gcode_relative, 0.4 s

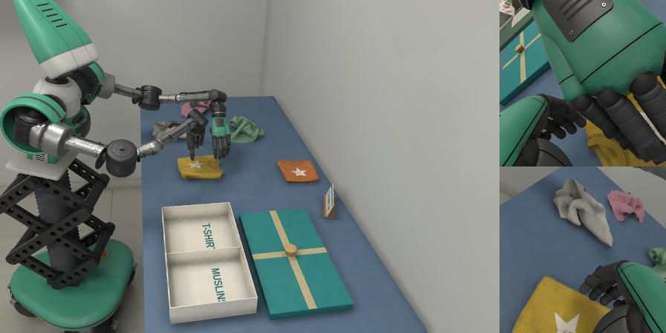R 515 100 92, 0 0 -100, -21 98 0, 73, tips 15 3 124, 21 90 125, 4 91 125, -12 91 121, -27 89 109. L 610 133 86, -1 0 -100, -23 97 0, 72, tips 15 -3 124, 21 -90 125, 4 -91 125, -12 -91 121, -27 -92 108. Base. Camera 738 -1452 990, 1 85 -52, 100 3 7

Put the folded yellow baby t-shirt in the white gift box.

T1 G91 G1 X3.7 Y9.0 Z-23.1 A0.2 B-0.3 C0.6 S72.3
T2 G91 G1 X0.0 Y-0.6 Z-23.3
